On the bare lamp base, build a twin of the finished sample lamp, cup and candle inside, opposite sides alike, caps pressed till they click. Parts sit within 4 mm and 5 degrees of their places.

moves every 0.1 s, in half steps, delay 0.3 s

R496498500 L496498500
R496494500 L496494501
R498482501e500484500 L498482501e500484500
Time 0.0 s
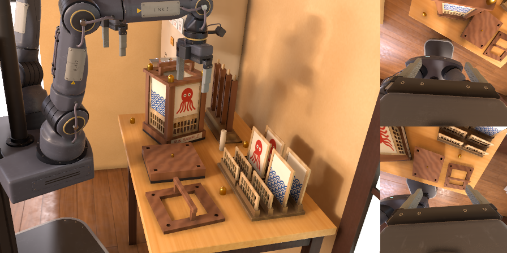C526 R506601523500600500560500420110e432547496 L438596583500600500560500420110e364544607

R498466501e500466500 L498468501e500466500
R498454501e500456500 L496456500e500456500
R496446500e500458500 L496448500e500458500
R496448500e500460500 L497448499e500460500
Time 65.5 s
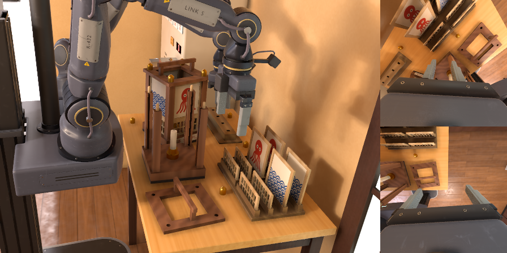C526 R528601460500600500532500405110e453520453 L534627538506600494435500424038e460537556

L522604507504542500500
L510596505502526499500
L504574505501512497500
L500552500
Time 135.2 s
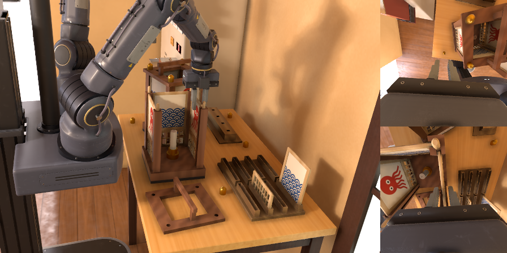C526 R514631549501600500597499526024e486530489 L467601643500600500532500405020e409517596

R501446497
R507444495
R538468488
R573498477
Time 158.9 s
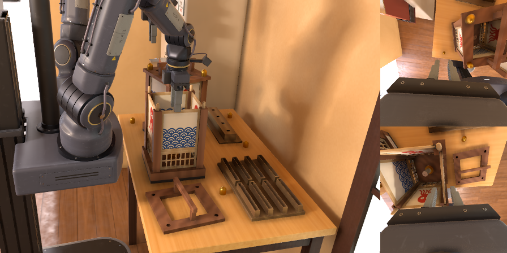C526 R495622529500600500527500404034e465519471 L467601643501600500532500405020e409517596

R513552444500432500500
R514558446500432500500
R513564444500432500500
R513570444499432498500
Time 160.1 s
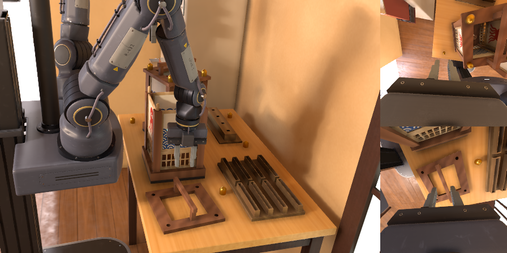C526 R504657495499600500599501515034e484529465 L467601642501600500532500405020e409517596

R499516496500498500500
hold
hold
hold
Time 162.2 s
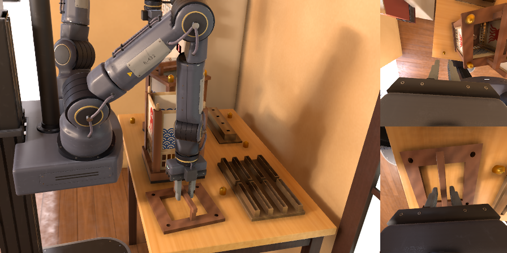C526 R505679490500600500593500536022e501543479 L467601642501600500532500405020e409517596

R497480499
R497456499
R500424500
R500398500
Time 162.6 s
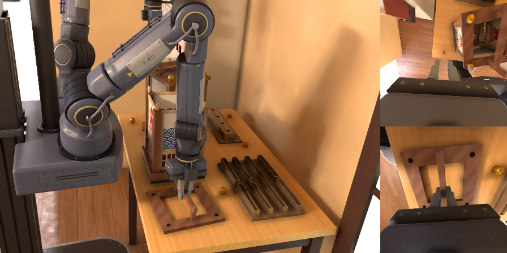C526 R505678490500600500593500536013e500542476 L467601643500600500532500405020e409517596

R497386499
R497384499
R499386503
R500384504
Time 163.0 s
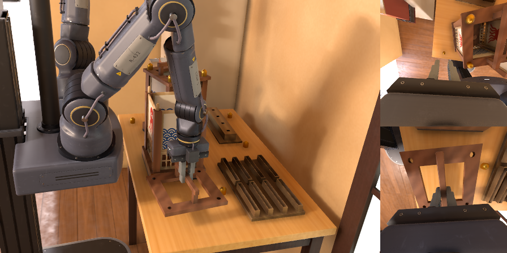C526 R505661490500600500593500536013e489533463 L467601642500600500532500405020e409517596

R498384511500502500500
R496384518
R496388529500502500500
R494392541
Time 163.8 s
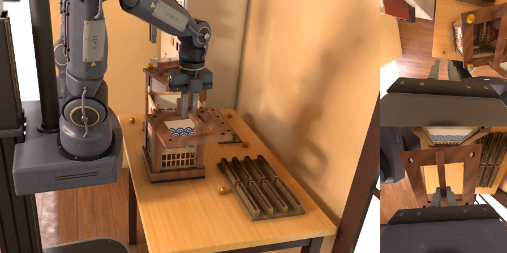C526 R503611498500600500594500535013e450519452 L467601642500600500532500405020e409517596

R481442599502508499500
R482460601500508500500
R482482590500506500500
R485502569501504502500
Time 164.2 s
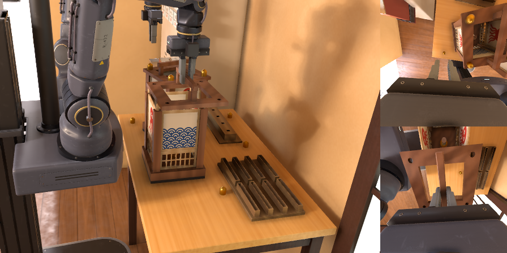C526 R500593519501600500596499529013e457520455 L467601642501600500532500405020e409517596

R492518535
R497526510502500499500
R499518496
hold
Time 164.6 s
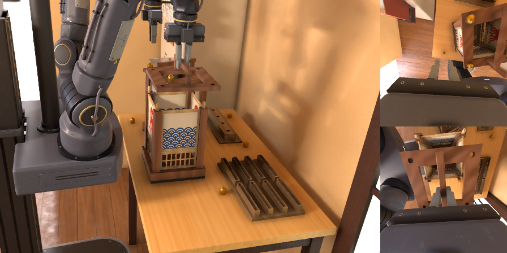C526 R498592534500600499597501526013e466521463 L467601643501600500532500405020e409517596

hold
hold
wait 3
R499498496
hold
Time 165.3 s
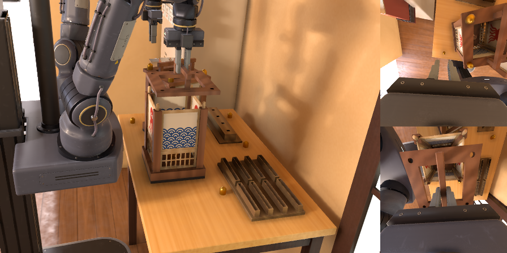C526 R498595534500600500597500526013e467521464 L467601643501600500532500405020e409517596

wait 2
R494504517
R488512536
R483518551
R482522556
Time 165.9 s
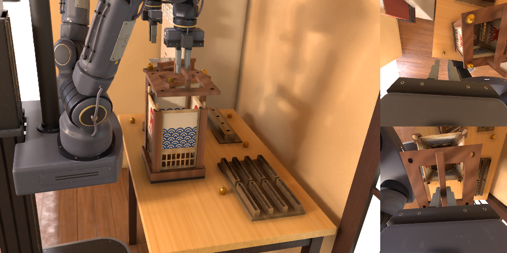C526 R498595534500600500597500526013e467521463 L467601643501600500532500405020e409517596

R483530547502500499500
R490536529
R494536513
R497530503
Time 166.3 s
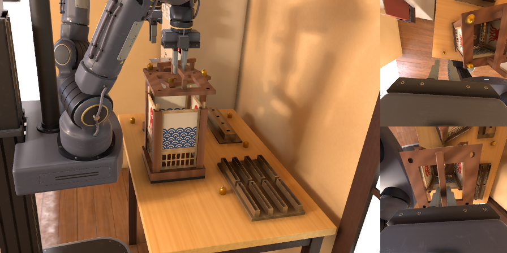C526 R495599544500600499597500526013e474522471 L467601643501600500532500405020e409517596

R497522499
R499518496
R499518498
R497520499
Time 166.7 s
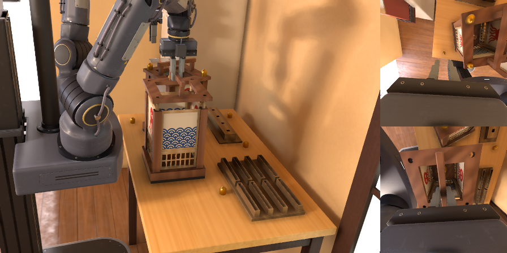C526 R494608549500600500597500526013e477524476 L467601643501600500532500405020e409517596

R497520499
R499516496
R499510496
hold
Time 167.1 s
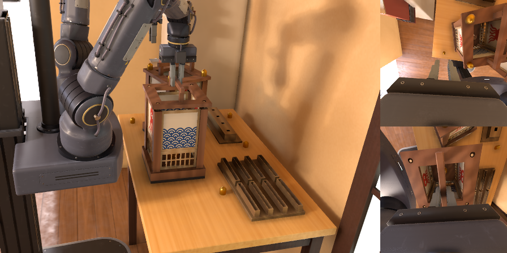C526 R494612549500600500597500526013e479525477 L467601643501600500532500405020e409517596

hold
R499504498500500500527
hold
hold
hold
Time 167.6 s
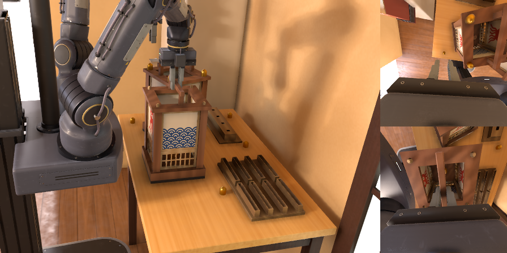C526 R494614549500600500597500526013e479525478 L467601643501600500532500405020e409517596

hold
hold
R497488497
R497470499
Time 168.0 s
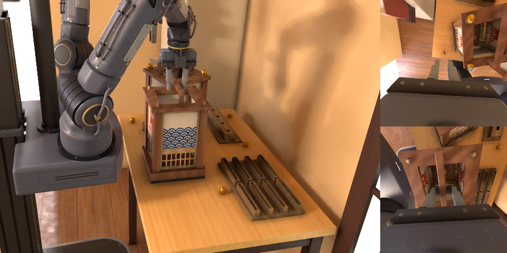C526 R494615549500600500597500526040e479525478 L467601643500600500532500405020e409517596

R499450498
R504438494500502500500
R523448476500516500500
R556474449500538500500
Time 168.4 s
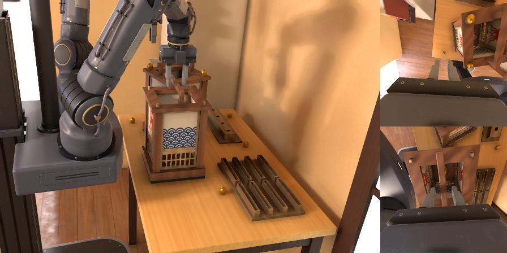C526 R494611549500600500597500526040e478525477 L467601643501600500532500405020e409517596

R578504428500554500500
R585528424500558500500
R584546426500556500500
R580560428500554500500
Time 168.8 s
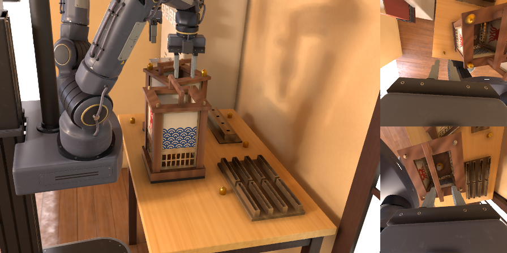C526 R505603539500600500600500501040e474523470 L467601643501600500532500405020e409517596

R571574433500548500500
R564586442499542498500
R555598452499536498500
R543604461499530498500
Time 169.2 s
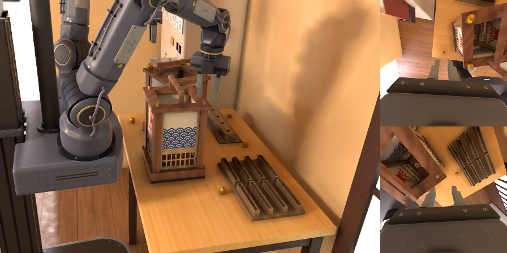C526 R522616524499600500592501461040e478525467 L467601643501600500532500405020e409517596

R535610468499524498500
R525614476502518499500
R518620480502514499500
R512620487499510498500
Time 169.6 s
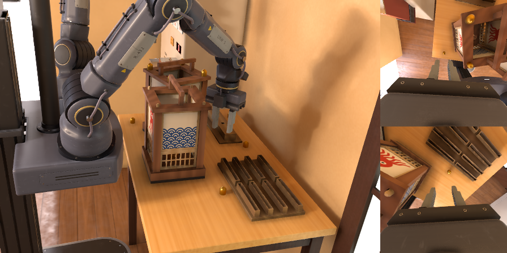C526 R532636515500600499581500442040e486530469 L467601642501600500532500405020e409517596

R508610493499506498500
R504602494e551564524
R501580497
R499554498
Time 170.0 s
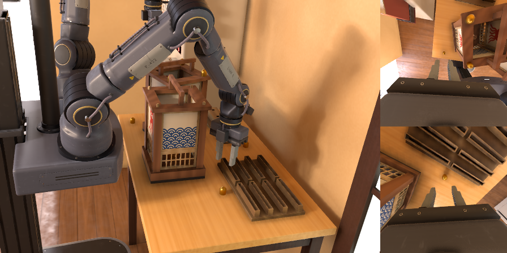C526 R536665511500600500575500434040e503545476 L467601643501600500532500405020e409517596

R498530501
R498510501
hold
hold
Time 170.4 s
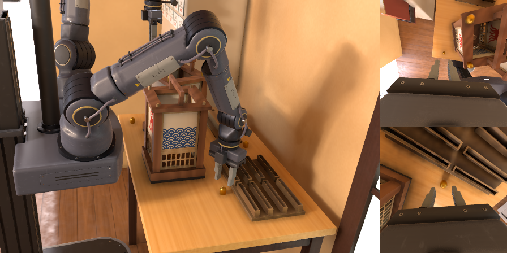C526 R537678511500600500575500433040e508553479 L467601642501600500532500405020e409517596

hold
R499514498500502500500
R499528498
R499532498
R500530500
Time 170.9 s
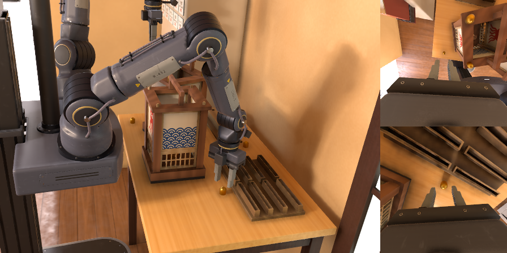C526 R536679511500600500575500434040e509554480 L467601642501600500532500405020e409517596

R497524499
R499516498
R499508498
hold
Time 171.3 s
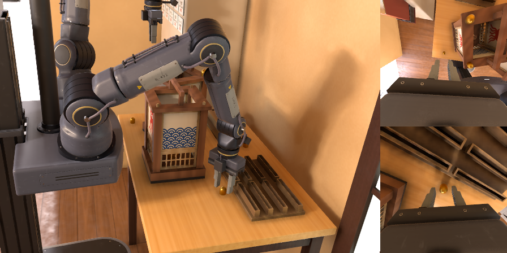C526 R537686511500600500574500433040e512559482 L467601642501600500532500405020e409517596

hold
R498498501500500500460
hold
hold
R499500498
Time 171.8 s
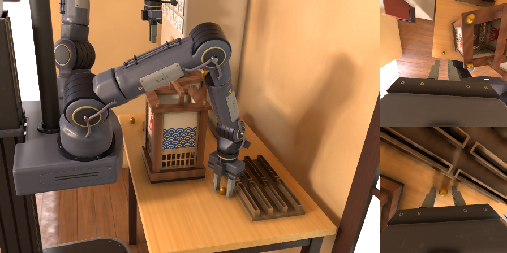C526 R537688511500600500574500433040e513560482 L467601642501600500532500405020e409517596

hold
hold
R497496499
R497478499
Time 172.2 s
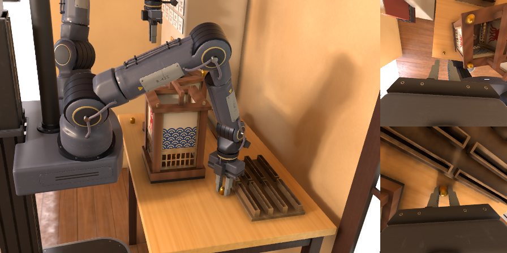C526 R537688511500600500574500433021e513560482 L467601642501600500532500405020e409517596

R497454499
R491426499
R485402499
R471390498
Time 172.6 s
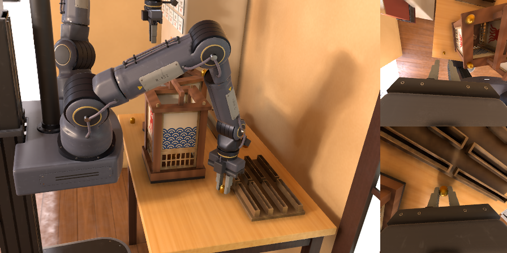C526 R537685511500600500574500433021e512559482 L467601642500600500532500405020e409517596

R460390496
R447394496
R438402493
R427410493
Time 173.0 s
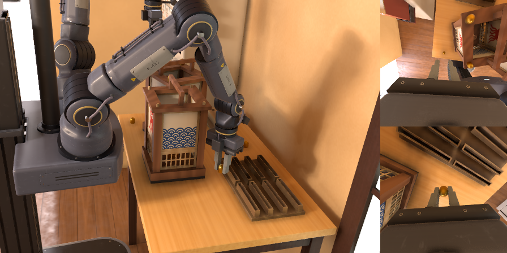C526 R531661510501600500574500433021e498540474 L467601642500600500532500405020e409517596

R419416494
R411420497
R409424502501500502500
R411422514
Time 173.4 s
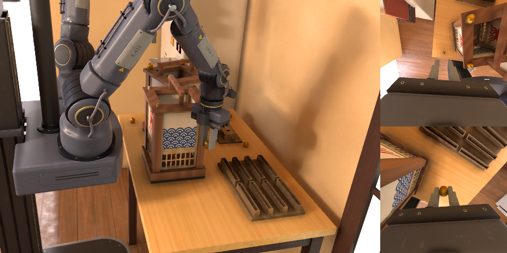C526 R516640510501600500574499433021e480526467 L467601642500600500532500405020e409517596

R417424522
R417424535
R422428544
R435436550
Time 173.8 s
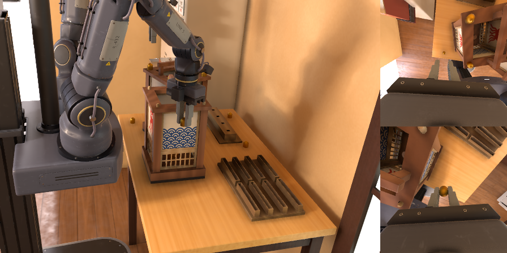C526 R497623512501600500574500433021e460520459 L467601642500600500532500405020e409517596

R449450547
R468476535
R482498521
R491504510
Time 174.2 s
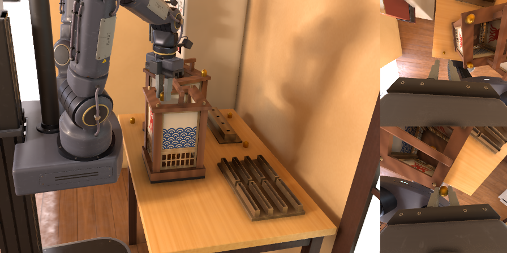C526 R484611521501600500574500433021e454519457 L467601642500600500532500405020e409517596

R496502501500498500500
hold
hold
R499514498
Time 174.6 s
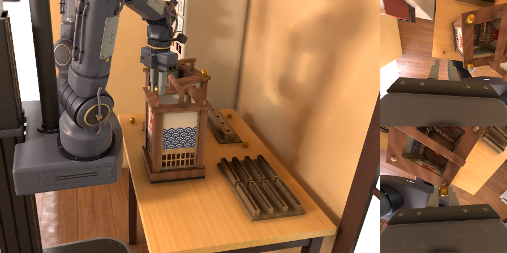C526 R481610526500600500574500433021e456519459 L467601643500600500532500405020e409517596

R499530498
R499534498
R499528498500500500500
R497522499
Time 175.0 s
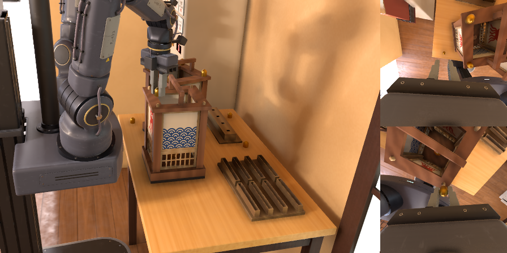C526 R481612525500600500575500434021e456519459 L467601642501600500532500405020e409517596

R497518499
R497516499
R499516498
R499516498
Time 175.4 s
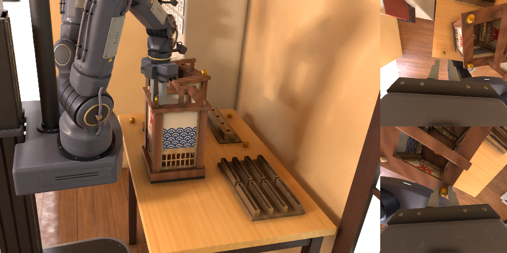C526 R481618526500600500575500434021e460519462 L467601643501600500532500405020e409517596

R497520497
hold
hold
R499510496
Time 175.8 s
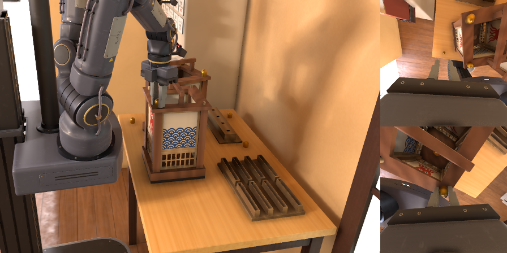C526 R481620526500600500575500434021e461519463 L467601642501600500532500405020e409517596

R499504496
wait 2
R497498497
R497494497
hold
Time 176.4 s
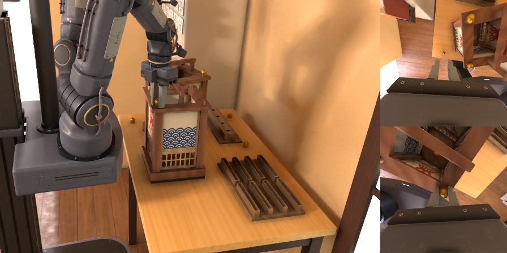C526 R481620526500600500575500434021e461519463 L467601642501600500532500405020e409517596

hold
hold
R499500498498500501515 L494508496500502500520
R499502498 L486522492
L479556491500504500500
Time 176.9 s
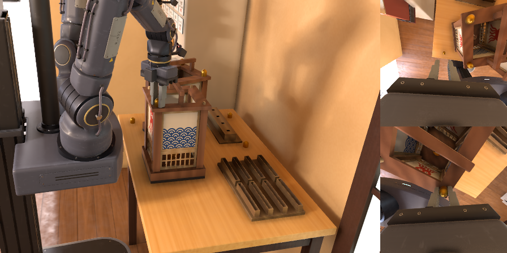C526 R481620526500600500575500434021e461519463 L467601643501600500532500405020e409517596

R497500497 L476590488500506500500
L474608486500506500500
R499498498 L472608487502506499500
R497482499 L469610486502506499500
